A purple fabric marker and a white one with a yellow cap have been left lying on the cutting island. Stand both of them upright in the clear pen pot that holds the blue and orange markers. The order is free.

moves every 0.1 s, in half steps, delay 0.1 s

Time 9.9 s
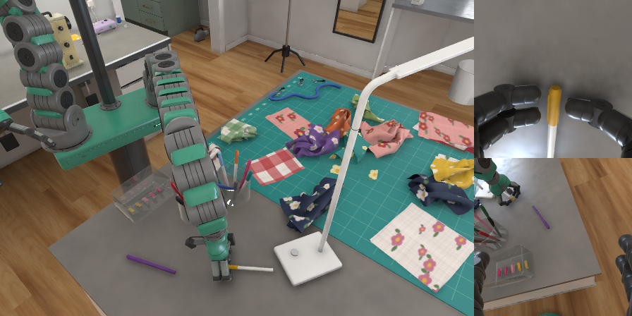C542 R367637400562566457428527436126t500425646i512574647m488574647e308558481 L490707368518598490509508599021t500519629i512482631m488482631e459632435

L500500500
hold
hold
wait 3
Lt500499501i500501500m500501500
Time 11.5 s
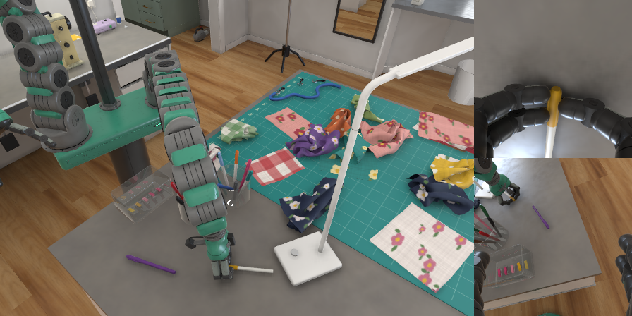C542 R367637400562566457428527436126t500425646i512574647m488574647e308558481 L490707368518598490509509599006t500513630i512490631m488490632e459632435

hold
Lt500496498i500503498m500503498
Li500503499
Lm500502499
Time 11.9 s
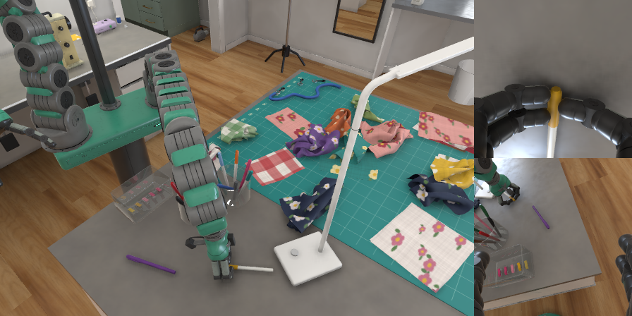C542 R367637400562566457428527436126t500425646i512574647m488574647e308558481 L490707368518598490509508599006t500513629i512490630m488491630e459632435

Lm500503499
Lt500496498
L500490500t500495498i500504498
L501478501m500504499
L501464507496496504500t500496498
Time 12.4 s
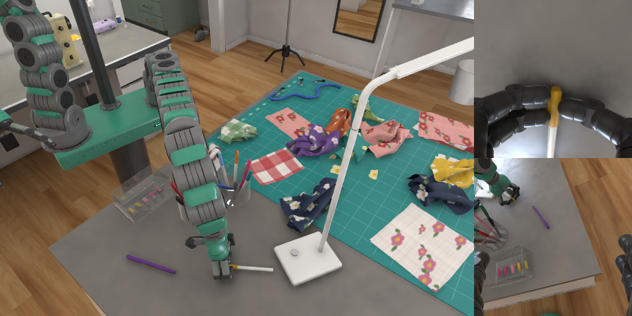C542 R367637400562566457428527436126t500425646i512574647m488574647e308558481 L490706368518598490509508599005t500513629i512490631m488491631e459632435

L504454519490492510500
L506446524485488514500t500497498i500503498m500503498
L506452530481482521500
L506454533475478526500i500502499
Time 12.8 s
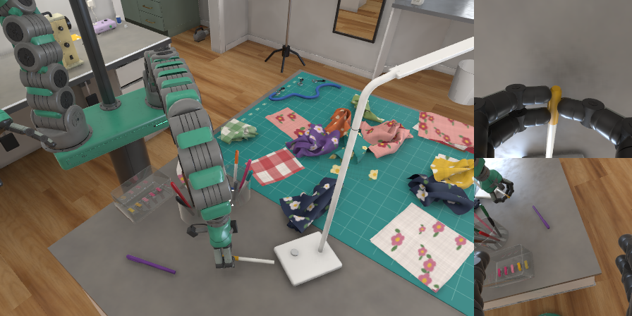C542 R367637400562566457428527436126t500425646i512574647m488574647e308558481 L491698371514598484503515599005t500513629i512491630m488491631e461618441

L509450536472476532500
L510446540472474537500
L513442543473472542500
L513438546473472544500
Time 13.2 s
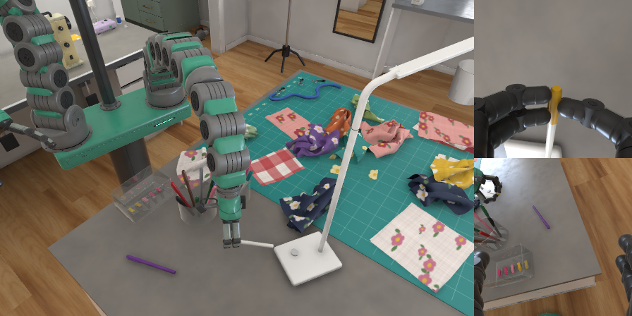C542 R367637400562566457428527436126t500425646i512574647m488574647e308558481 L492688378497594466480533592005t500513629i512491630m488491631e470601456

L513436548476476547500
L513434551479478547500
L514430550482478548500
L515428551483480549500e562486590
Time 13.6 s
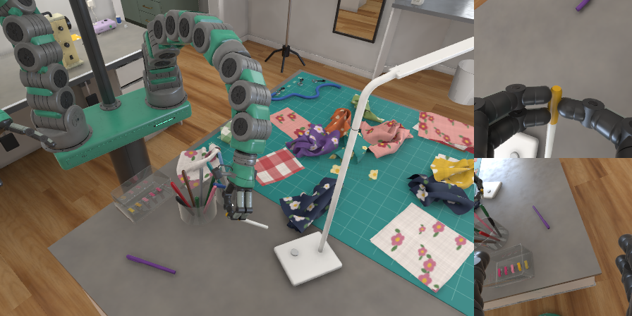C542 R367637400562566457428527436126t500425646i512574647m488574647e307558481 L494674388476581447452538579005t500513629i512491630m488491631e484592477

L515428557484484550500
L515424560486486552500
L517422559489488552500
L517422561489490552500
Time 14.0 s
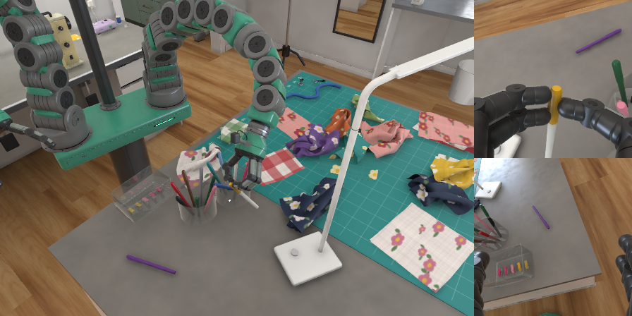C542 R367637400562566457428527436126t500425646i512574647m488574647e307558481 L496657399459562433430525567005t500513629i512491630m488491631e496590497

L516420564490492551500
L518422566491494549500
L515438563492498544500
L512460557495500538500
